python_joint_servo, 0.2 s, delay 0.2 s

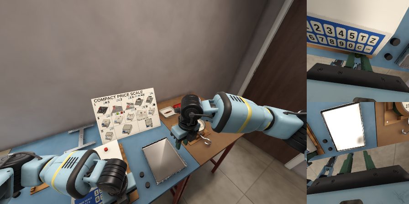R joints 98 33 -88 111 -92 91 -133, 408 -116 185, 1 0 -100, 51 -86 0, 33. L joints 68 39 -91 133 58 -91 124, 254 128 33, -1 -1 -100, 50 -86 0, 18. Torso joints 506. Base. Camera 117 3 601, 84 3 -55, 3 -100 0
right.servo_j([1.710, 0.581, -1.535, 1.929, -1.605, 1.591, -2.327])
right.gripper.move(0.033)
left.servo_j([1.191, 0.681, -1.589, 2.315, 1.005, -1.583, 2.160])
left.gripper.move(0.018)
torso.move(0.506)
base.move(0.000, 0.000, 0.000)

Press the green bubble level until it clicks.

left.servo_j([1.189, 0.681, -1.590, 2.314, 1.002, -1.582, 2.160])
left.gripper.move(0.033)
